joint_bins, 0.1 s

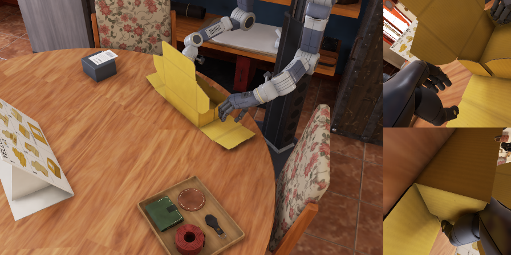R joints 14 1 -20 82 41 -41 -121, 516 -94 25, 75 -12 -65, 6 99 -11, 0, tips 16 45 119, 20 58 124, 4 60 123, -13 59 121, -28 62 109. L joints 28 2 -1 97 46 -71 -67, 471 242 104, 28 -10 -95, -78 56 -29, 39, tips 15 -20 124, 21 -74 126, 4 -75 125, -13 -75 121, -27 -77 109. Torso joints 659. Base. Camera 1182 1053 1038, -41 -61 -68, -84 54 2

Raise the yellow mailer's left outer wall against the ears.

128 128 128 128 128 128 128 0 128 128 128 128 128 128 128 128 128 128 128 128 128 128 128 131 125 132 120 133 147 130 122 128 129 128 128 128 128 128 128 128 128 128 128 128 128 128 128 128 128 128
